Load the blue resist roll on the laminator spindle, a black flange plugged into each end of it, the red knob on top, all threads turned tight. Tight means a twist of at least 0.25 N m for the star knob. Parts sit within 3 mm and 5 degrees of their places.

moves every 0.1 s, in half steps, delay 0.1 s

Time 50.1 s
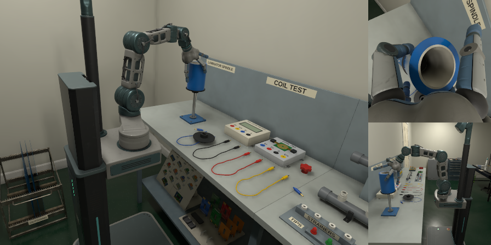C524 R525578624543579544572500430103t500440657i609500650m500562657r402500656e448534544

R499582498
R499580498
R500580500
R499580498
R499580498
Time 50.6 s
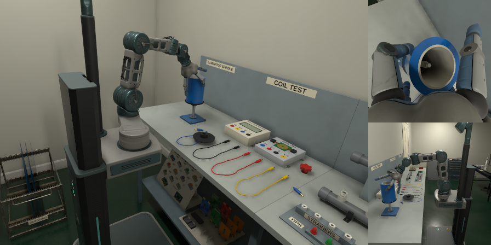C524 R525600624542579543572500430103t500440657i609500650m500562657r402500656e447535545

R499578498
R500572500
R500556500
R499540498
R499528498
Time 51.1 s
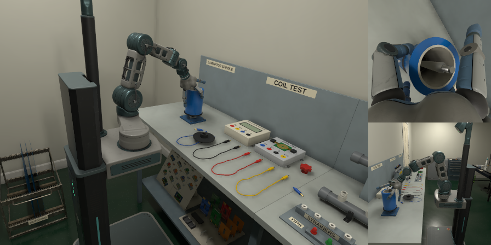C524 R525618624542580543572500430103t500440657i609500650m500562657r402500656e451536548

R500528500
R500524500
R500520500
R500510500
R500500500
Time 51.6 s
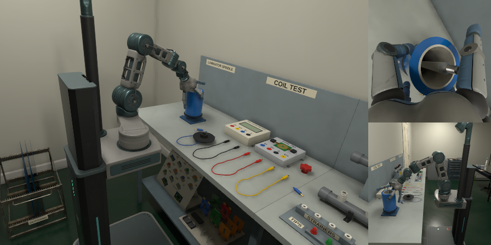C524 R525619624543579544572500430102t500440657i609500650m500562657r402500656e451536549

R500498500
hold
hold
Rt500531496m500447484r501500500
Rt500517501i496500502m500467497r502500501
Rt500493505i490500505m500498505r503500501
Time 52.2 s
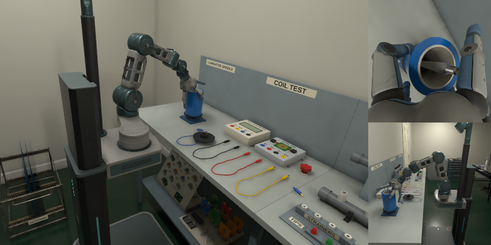C524 R525619624542580543572500430103t500440657i609500651m500562657r402500656e451536549

Rt500477502i487500506m500525502r504500501
Rt500472499i489500505m500532498r503500501
hold
Rt500488497
hold
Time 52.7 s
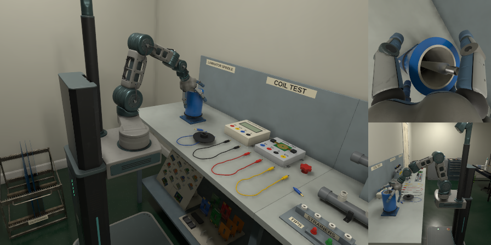C524 R525619624542580543572500430160t500411659i595500657m500591658r406500657e452536549

Rt500497499
R494482492
R483452480
R473418471503506503500t500512500i488500500m500488500r513500500
R469394466504518507500e443490457
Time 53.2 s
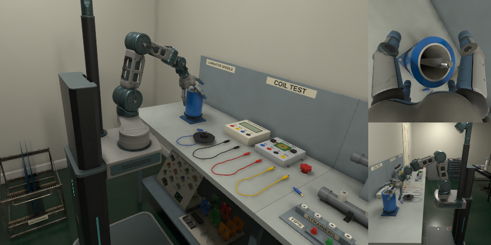C524 R523613621542580543571500430160t500407658i593500658m500593657r407500657e449535546

R482412455509538514500t500511500i490500500m500489500r512500500
R507460437517558520500t500511500i490500499m500489500r511500500
R532512418518566521500t500511500i490500500m500489500r512500500
R542548401516558518500t500511500i490500500m500489500r512500500
R539566391514548514500t500511500i489500500m500489500r511500500
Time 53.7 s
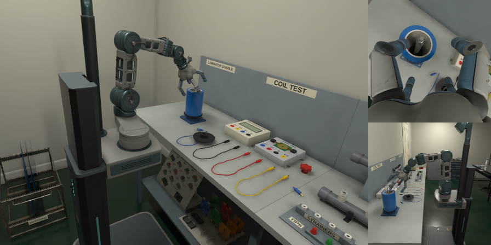C524 R524602605547581534535518408127t500428658i575500658m500574658r427500658e439534537

R538572390513540512500t500511500i490500500m500489500r512500500
R538574390512538511500t500511500i490500500m500489500r512500500
R538572390511538509500t500510500i489500500m500489500r511500500
R536570391511538509500t500505500i489500500m500496500r505500500
R536570391511536509500t500503500i496500500m500495500r504500500
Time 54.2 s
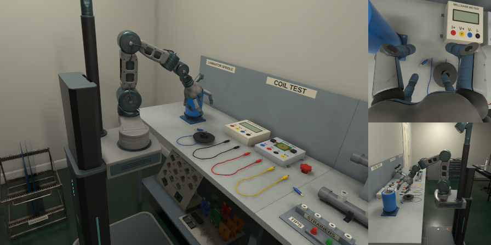C524 R534621575550583526497532405094t500445658i560500658m500558658r444500658e440533536

R535566399512534508500i495500500m500496500
R532558410511530507500t500505499i494500499m500493499r507500499
R522542437507522505500t500501500i497500500m500498500r501500500
R510524471i499500500
Ri501500500m500501500
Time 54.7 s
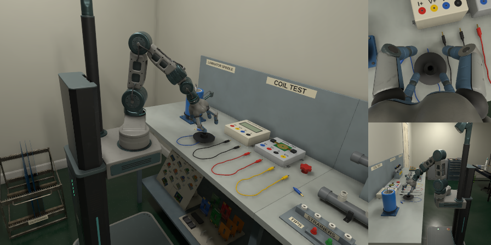C524 R541635553551584520471539413086t500448658i553500658m500553658r448500657e453534537

Rt500499500
R500500500
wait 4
R500498500
hold
R500498500
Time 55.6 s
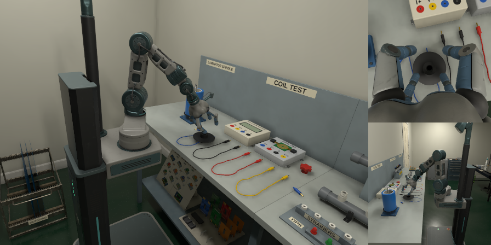C524 R541636553551584520471539413088t500447658i553500658m500553658r447500658e454534537

hold
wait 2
R508522504
R519546507e548514498
R526552509
R521542509t500505500i495500500m500495500r505500500
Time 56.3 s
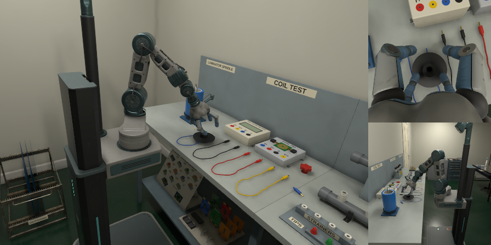C524 R543640554551584520471538413088t500447658i553500658m500553658r447500658e459535537

R508524504
R497514500t500510500i490500500m500490500r511500500
R489506496t500513500i488500500m500488500r512500500
R492506496t500513500i487500500m500488500r513500500
R496504498t500511500i487500500m500488500r512500500
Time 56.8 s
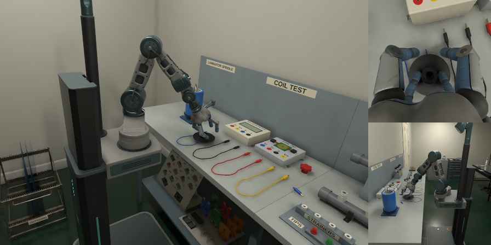C524 R545647554551584520471539413068t500457658i544500658m500544658r457500658e466537537

Ri494500500m500501500r499500500
Rt500501500i499500500m500497499r504500499
Rt500503498i496500498m500491497r510500497
Rt500507496i488500495m500483495r517500494
Rt500512495i482500492m500477492r524500491
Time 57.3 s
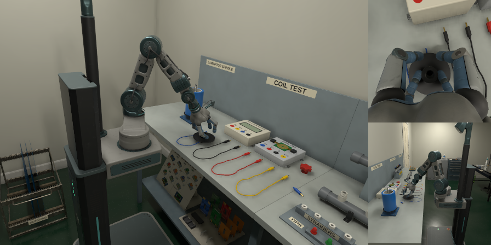C524 R544647554551584520471539413054t500468657i534500657m500541658r460500658e466537537

Ri485500494m500477492
hold
R500492500t500501500i497500499r523500492
R500466500
R498438504i501500500
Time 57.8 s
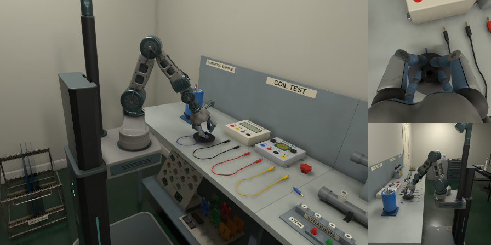C524 R544647554551584520471539413041t500479653i516500650m500539658r461500658e465537537

R496420517500498500500
R495412531500496500500
R493410548500494500500i501500501r522500492
R491412560500492500500
R489414567500490500500r523500492
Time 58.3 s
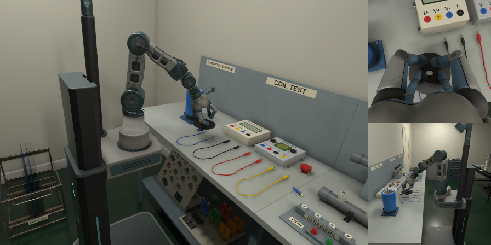C524 R543627560550584521473539412041t500479653i517500651m500539658r461500658e450534537

R489416567500490500500i499500500
R487416566500490500500i499500500r522500492
R487416566500490500500t500499500m500478493
R487414566500492500500i501500500
R489414567500492500500m500479493
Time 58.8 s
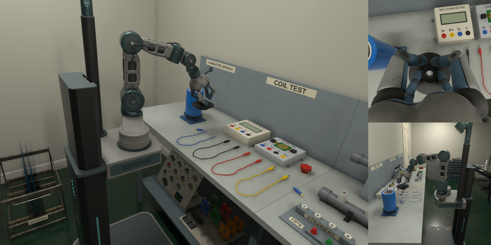C524 R539604578548584525481538410042t500479653i517500651m500539658r461500658e442534537

R487416568501490502500i500500499m500478493
R487420568501488502500t500501500m500477492r523500492
R488422573502488499500i499500500
R488430578502488499500
R483444588500484500500e530506535
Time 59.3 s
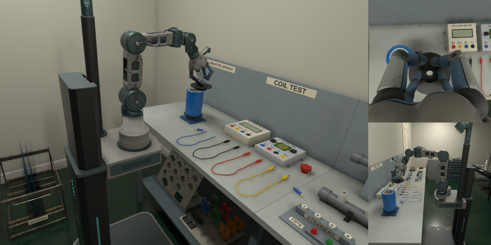C524 R536583597546584530489539408042t500479653i517500650m500539658r461500658e445534538

R482462594500480500500
R481492598502478499500m500478492r522500492
R485518594502478499500t500499500i501500500
R490536574502482499500m500479493r521500493
R491536552502486499500
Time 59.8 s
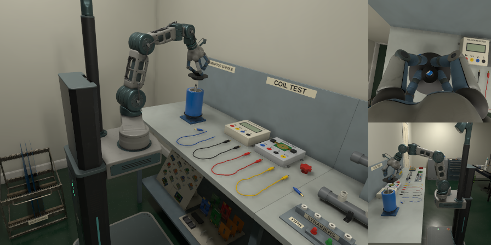C524 R531577621540584537505538408042t500479653i516500651m500539658r461500658e454536548

R495524525m500478492r522500492
R498510507501496502500t500501500i499500500r523500492
Rm500477492
R502500496500500500500
R500500497
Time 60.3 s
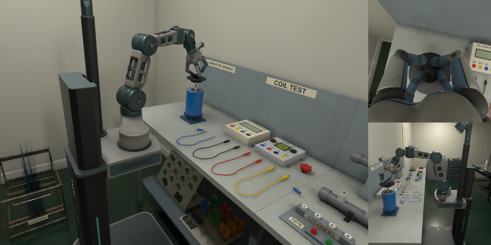C524 R530582628537584540511539408042t500479653i517500651m500539658r461500658e456537551

Rm500478492
Rt500499500i501500500m500479493r522500492
Rr521500492
R500506500i502500501r521500493
R501520502498500501500i501500500m500478492r522500492
R501530502497500503500t500501500i499500500r523500492
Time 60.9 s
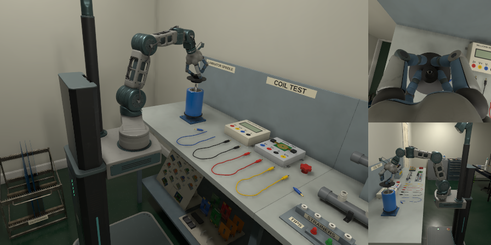C524 R530583628537584540511539408042t500478653i517500651m500540658r461500658e455537551

R500530500m500477492
R499528498
R499526498
R500530500m500478492r522500492
R500534500t500499500i501500500m500479493
